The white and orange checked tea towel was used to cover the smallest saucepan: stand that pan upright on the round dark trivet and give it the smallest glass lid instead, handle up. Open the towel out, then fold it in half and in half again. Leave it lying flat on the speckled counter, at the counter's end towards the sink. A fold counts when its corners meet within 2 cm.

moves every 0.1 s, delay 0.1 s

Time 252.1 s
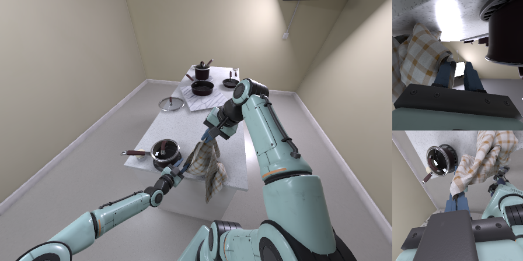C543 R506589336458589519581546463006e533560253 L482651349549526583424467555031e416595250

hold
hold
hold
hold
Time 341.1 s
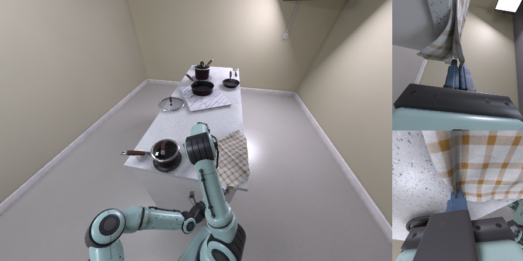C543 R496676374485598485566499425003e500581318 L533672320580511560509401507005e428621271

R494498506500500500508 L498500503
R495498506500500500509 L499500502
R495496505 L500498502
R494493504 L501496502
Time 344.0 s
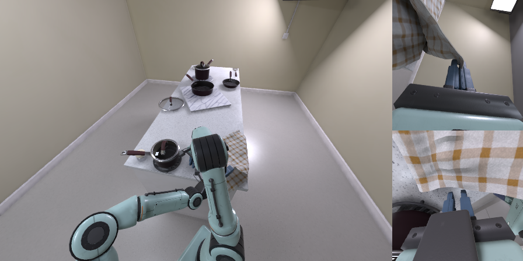C543 R493673357485598485566499425016e506570306 L540639333580510560508401506006e433602266

R515499506
R515502507
R512504506
R508508505
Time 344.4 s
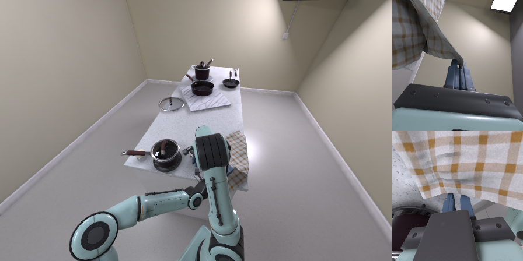C543 R498673359485598485566499425016e508571308 L540639333580510560509401506005e433602266

R504510503
R502510501
R501509501
R498506503
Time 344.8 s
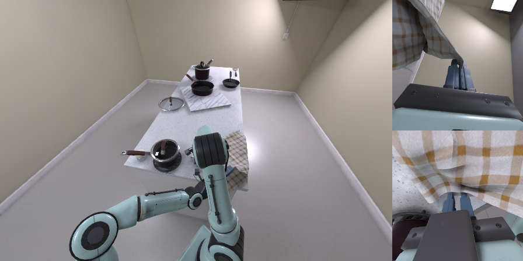C543 R499676360485598485566499425016e507573310 L540639333580510560509401506005e433602266

R496503507 L500500499
R493502510 L501500498
R492502512
R491502512 L501501498
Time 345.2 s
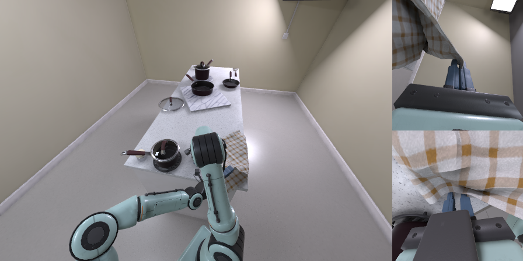C543 R498677362485598486566499425016e505574311 L540639333580510560508401506005e433601267

R492502512 L500503497
R494502508 L501510493
R496502505 L503517490
L504523487
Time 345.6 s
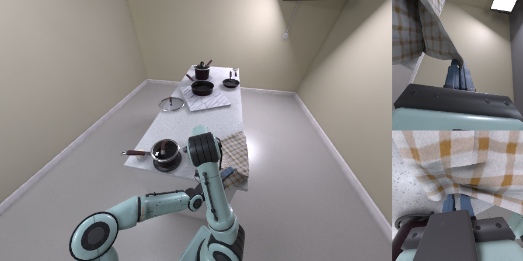C543 R496677366485598485566499425016e503576313 L541641331580510560509401506005e434602267

L505525487
L504526487
L504526488
L502525489
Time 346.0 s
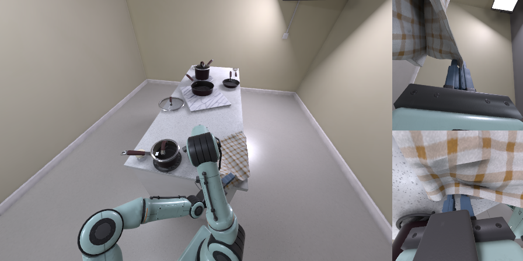C543 R496677367485598485566499425016e502576313 L542649327580510560508401506005e436605269

R499502501 L502524489
L501524490
L501524490e501517508
L501523491e500518507
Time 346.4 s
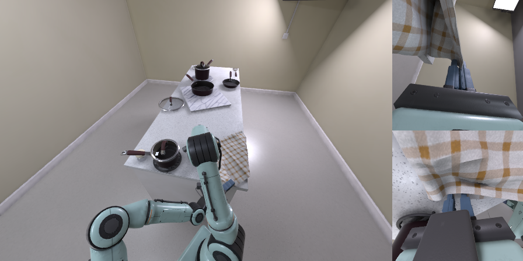C543 R496677367485598485566499425016e502576314 L543658323580510560508401506006e437610272

L500522492
L500522492
L500522492
L500521492
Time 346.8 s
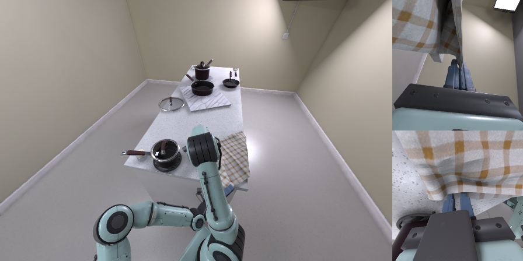C543 R496677367485598486566499425016e502576314 L543665320580510560508401506006e437616274

L500518493
L500512496
hold
hold
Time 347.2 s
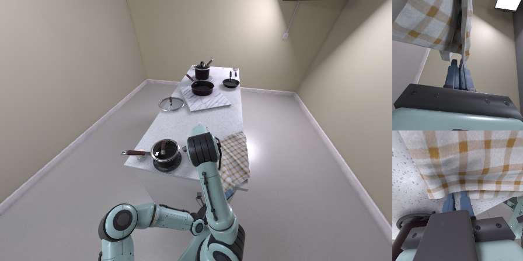C543 R496677367485598485566499425016e502576314 L543671318580510560508401506006e437619275

hold
hold
hold
hold
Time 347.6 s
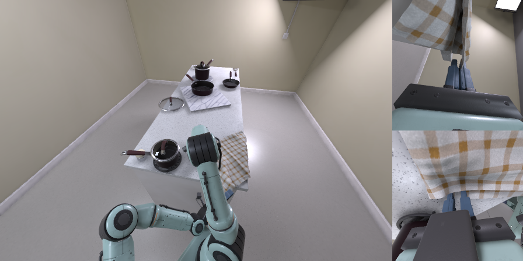C543 R496677367485598485566499425016e502576314 L543671318580510560509401506006e437619275

L500500500
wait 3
R499500500
R498498500 L499500500
R495496498 L497500500
R492494495 L494501498
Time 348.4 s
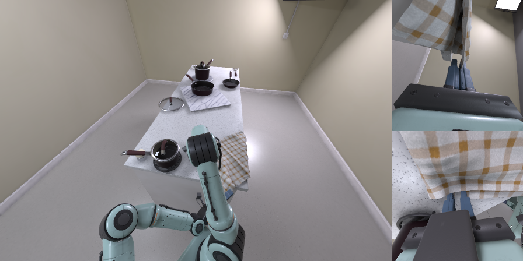C543 R495676367485598485566499425016e502576313 L543671317580510560509401506006e437619275

R488494492 L491501496
R485494490 L489501494
R487488494 L488501493
R491481499500500500507 L487501493
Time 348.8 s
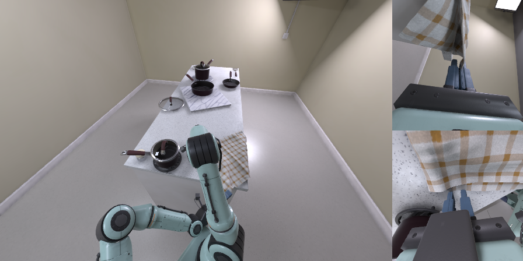C543 R491674364485598485566499425016e502574310 L540671316580510560509401506006e434619274

R497476507 L487501493
R501477513500500500516 L488500494
R505484521 L490500495
R507491525500500500511 L493500496
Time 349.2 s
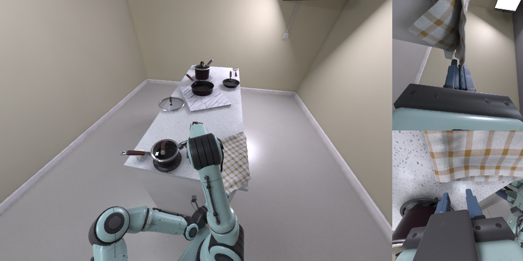C543 R490667367485598486566499425039e503574310 L535672314580510560509401506006e430618272

R508497526 L495500497
R507500523 L496500498
R505500515
hold
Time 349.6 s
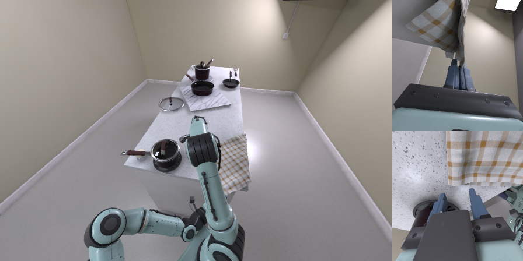C543 R492665375485598485566499425050e502578315 L534672313580510560509401506006e429618271

hold
hold
hold
hold
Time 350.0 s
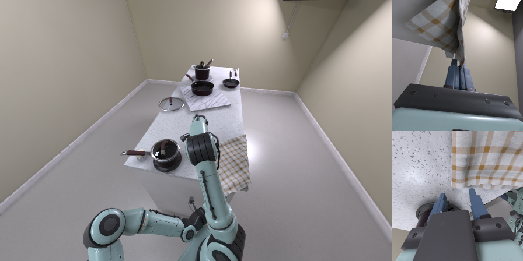C543 R493665376485598485566499425050e502578315 L533672313580510560509401506006e429618271

hold
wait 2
R500501500
R502503500500502500500
R504506501500506500504
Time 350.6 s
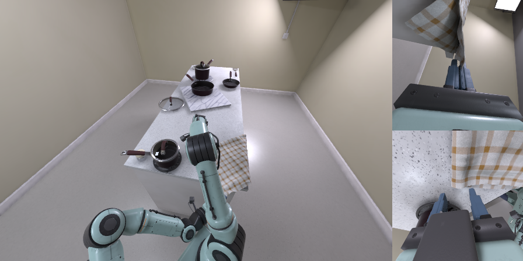C543 R493665376485598486566499425050e502578315 L533672313580510560509401506006e429618271

R508511501500511500500
R510515501500514500500e497503503
R508517501500511500500
R505517501500507500500
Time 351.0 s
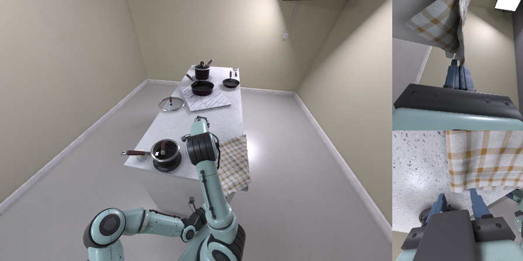C543 R495669376483598488557499418054e501579316 L533672313580510560509401506006e429618271

R501516500
R500515500
R500513500
R501511500500500500487
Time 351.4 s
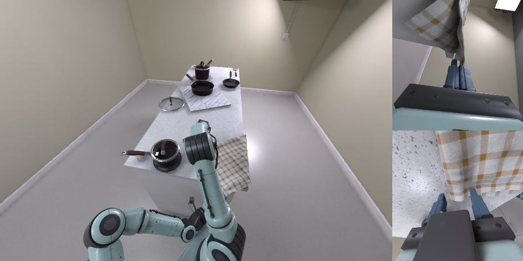C543 R496675376482598488553499415054e500581318 L533672313580510560509401506006e429618271

R502507498
R503504495500500500484
R504502492
R504502492500500500490
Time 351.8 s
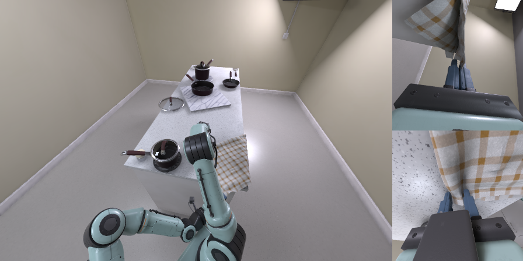C543 R497677376482598488553499415026e500581318 L533672313580510560508401506006e429618272

R505502492500500500490
R505502492500500500492
R505502491500500500492
R505502492500500500494
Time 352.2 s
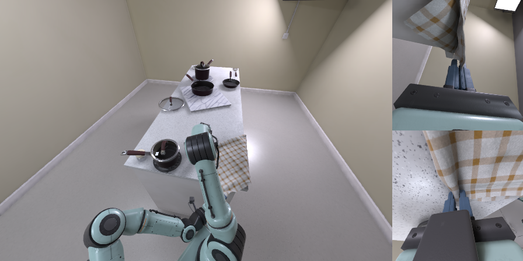C543 R498677373482598488553500415012e502579316 L534672313580510560508401506006e429618272

R503502494500500500494
R502502497500500500495
R501502499500500500495
R500502499499500500495
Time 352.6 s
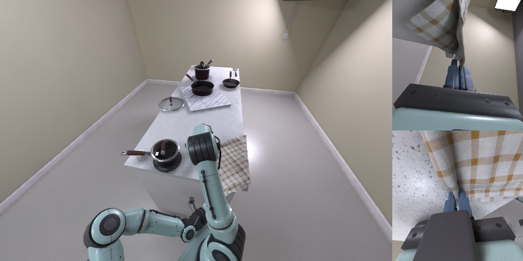C543 R499677371482598489553500415011e503578315 L534672313580510560508401506006e429618272

hold
hold
hold
hold
R500500500500500500509 Le497503500
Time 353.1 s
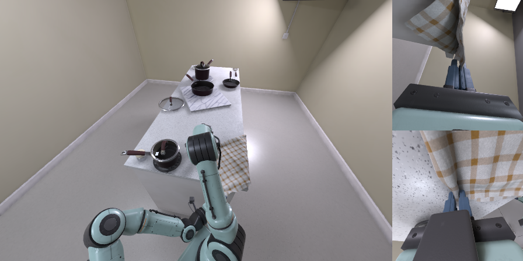C543 R499677371483598488553499415011e502578316 L534672313580510560508401506006e429618271

R499499501500500500510 L499500502
R499498502500500500506
R498497502 L498500503
R499498502
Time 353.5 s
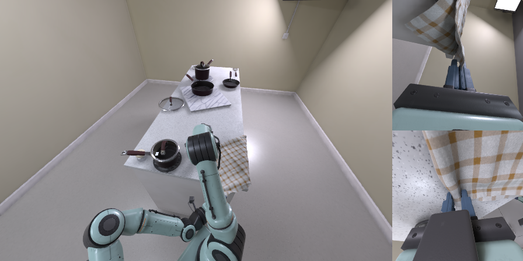C543 R499676372483598488553499415019e502578316 L533672313580510560508401506006e428619271

hold
R498500504 L496500503
R496500506 L493501505
R494500509 L490501508
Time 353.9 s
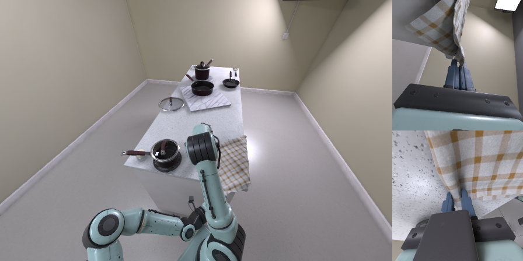C543 R498676372483598488553499415019e502578316 L533672314580510560508401506006e428619271

R493500511 L490501508
R493500511 L490500508
R494500510500500500490 L491500507
L493499505
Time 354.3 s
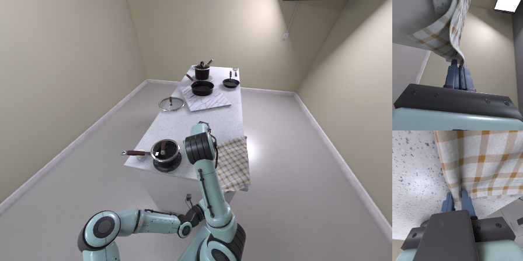C543 R496676376483598488553499415015e500581318 L529672317580510560509401506006e425619269

R499501501500500501493
R501501498500500501494
R502501497500500500494
R501501498500500500494 L499501500
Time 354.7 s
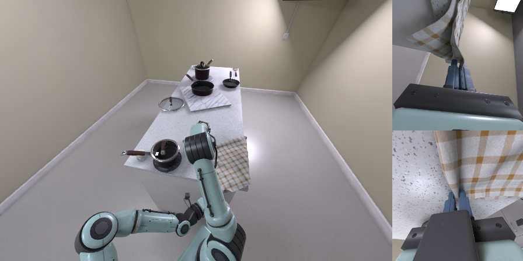C543 R496676377482598488553499415011e500582319 L528672318580510560509401506006e424619269

hold
hold
L500500500
hold
